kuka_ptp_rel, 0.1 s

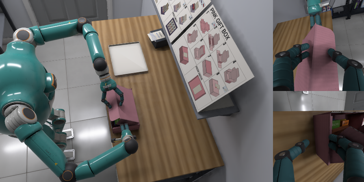R joints 52 63 -22 81 102 -88 -71, 517 -294 890, 0 59 -81, 0 81 59, 48, tips 0 -32 145, 12 33 147, -12 33 147. L joints 101 38 -74 100 78 -42 83, 488 -159 996, 22 -71 -67, -95 -1 -30, 46, tips 0 32 145, 12 -30 147, -12 -31 146. Torso joints 447. Base. Camera 412 -733 2120, 16 49 -86, 98 -21 7

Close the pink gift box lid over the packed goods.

R: GRIP(32.6)
L: PTP_REL {A1 -0.66, A2 -0.20, A3 -0.59, A4 2.25, A5 -7.98, A6 -0.76, A7 3.51}
L: GRIP(45.0)
